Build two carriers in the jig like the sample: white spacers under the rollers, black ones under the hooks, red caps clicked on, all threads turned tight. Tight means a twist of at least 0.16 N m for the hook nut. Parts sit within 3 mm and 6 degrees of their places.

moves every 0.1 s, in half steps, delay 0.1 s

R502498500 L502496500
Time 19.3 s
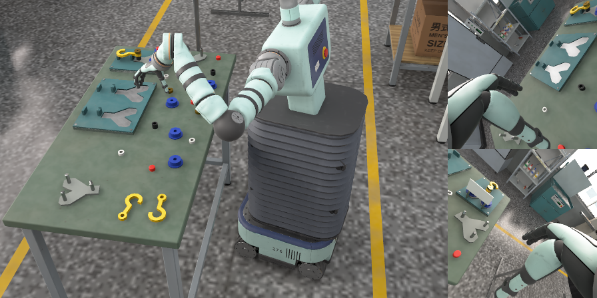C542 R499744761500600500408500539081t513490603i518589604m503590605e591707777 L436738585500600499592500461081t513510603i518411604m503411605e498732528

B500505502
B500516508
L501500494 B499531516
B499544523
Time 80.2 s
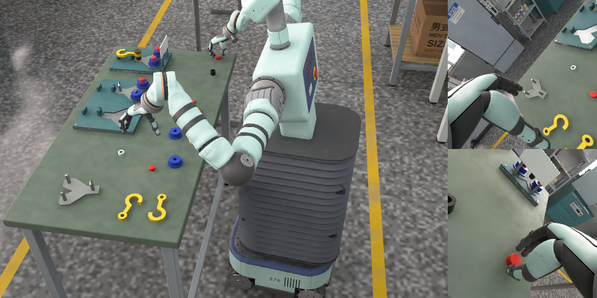C542 R483806745500600500403500526025t513521605i518559605m503558605e562714744 L434738531500600499597500475081t513510603i518411604m503411605e504732483

Rt500505500i500495500m500495500
Ri500497500m500495500
Rt500502499i500499500m500499500
Rt500506498i500497499m500499499
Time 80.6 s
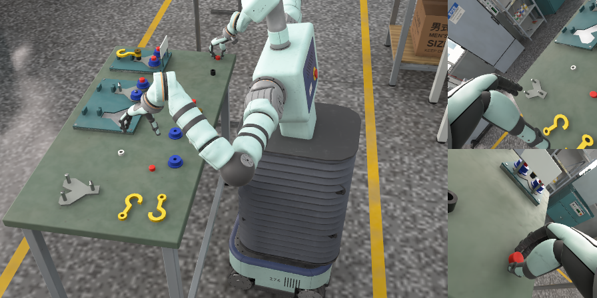C542 R483807744500600500403500526017t513524605i518555606m503553606e561714744 L434738531500600499597500475081t513510603i518411604m503411605e504732483

Rt501511497i500494498m500498499
Rt501513496i500492497m500497498
R502494500i499493498
R502476500t501511497i499493498m500496498
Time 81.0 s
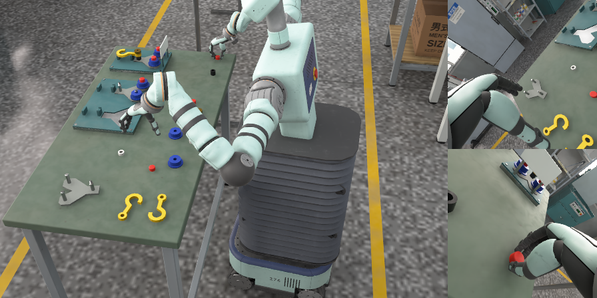C542 R483807745500600500403500526015t513526604i518554605m503554605e561714744 L434738531500600499597500475081t513510603i518411604m503411605e504732483

R502454498t501510497
R500424498
R491402489
R463414459500496500500
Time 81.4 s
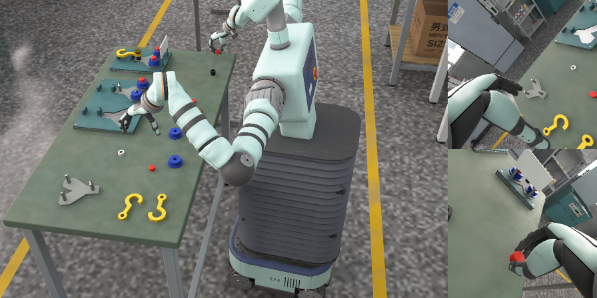C542 R483797745500600500404500526015t513527604i518554605m503553605e565709742 L434738531500600499597499475081t513510603i518411604m503411605e504732483

R435444430500492500500
R417472416500490500500
R411488411498488500500
R412494409498486502500e402554521
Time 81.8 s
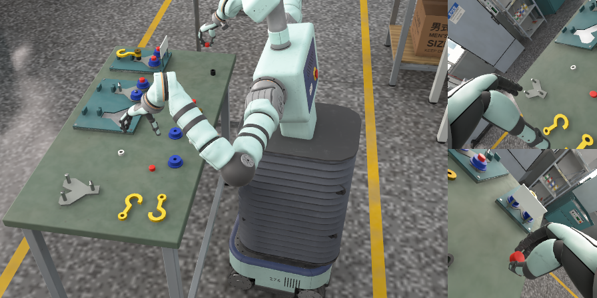C542 R470784731501600501402501521015t513527604i518554605m503553605e559712744 L434738531500600499597500475081t513510603i518411604m503411605e504732483

R414496407500482502500e394548510
R414496407502478502500e385546496
R414498407500478502500
R414498407500476502500
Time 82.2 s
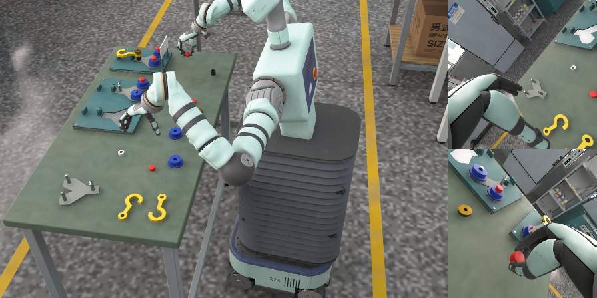C542 R450784711501600500400501508015t513527604i518554605m503553605e536724746 L434738531500600499597500475081t513510603i518411604m503411605e504732483

R412498409500476502500
R412496409500478502500
R414498409500478502500
R414500409500480502500
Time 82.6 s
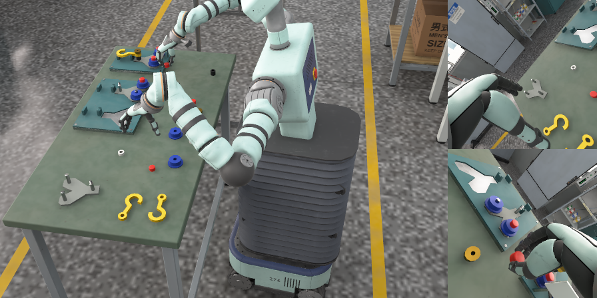C542 R430783691501600501400501490015t513527604i518554605m503553605e512732738 L434738531500600499597500475081t513510603i518411604m503411605e504732483

R413502411498484502500
R418510418498488502500
R429518428499490504500
R454524453499494504500
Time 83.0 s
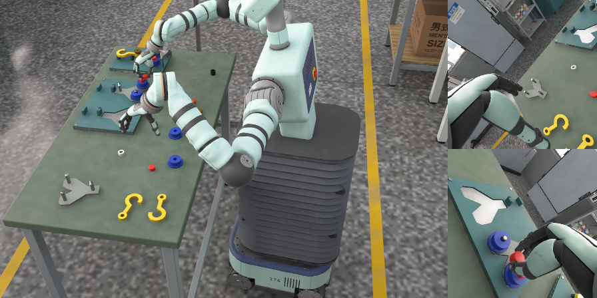C542 R411785671502600500403502478015t513527604i518554605m503553605e491737722 L434738530500600499597500475081t513510603i518411604m503411605e504732483

R477526479
R493518495
R500504502500498502500e497500495
hold
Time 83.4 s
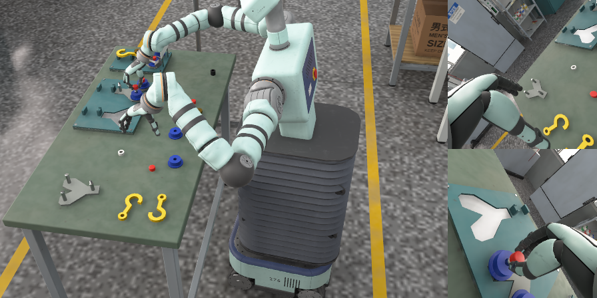C542 R404790663501600500403501475015t513527604i518554605m503553605e486741714 L434738530500600499597500475081t513510603i518411604m503411605e504732483

hold
R504500503491502505500t500510497i500492498
R506504503485502508500
R506508503487500504500
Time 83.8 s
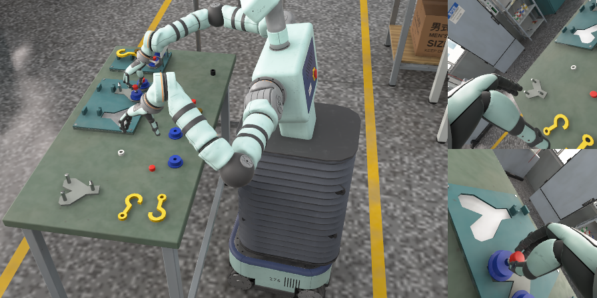C542 R404790664499600498403498474014t513527604i518554605m503553605e486741715 L434738530500600500597500475081t513510603i518411604m503411605e504732483

R504512503
R504514501
R504514501t500507498i499494498m501497499
R502508500t500502500i500498500m500499500
